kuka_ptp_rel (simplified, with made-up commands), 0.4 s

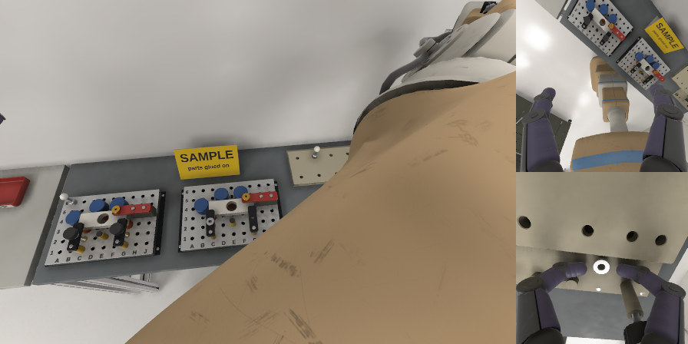R joints 19 79 -123 78 13 1 -136, -10 -598 4, 0 0 -100, -61 -79 0, 36, tips 0 -27 130, 0 26 130. L joints 147 -9 -135 74 -50 68 -95, 402 77 527, 0 0 -100, 0 -100 0, 126, tips 0 75 146, 0 -74 147. Torso joints 672. Base. Head -49 60. Camera 57 -54 724, 33 -37 -87, -75 -66 0

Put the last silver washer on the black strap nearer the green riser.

R: PTP_REL {A1 -0.23, A2 -0.31, A3 -0.02, A4 -0.43, A5 0.21, A6 0.10, A7 0.21}
R: GRIP(26.9)
R: SET_thumb({thumb_x 0.0, thumb_y 6.0, thumb_z 0.0})
R: SET_index({index_x 0.0, index_y -4.1, index_z -0.1})
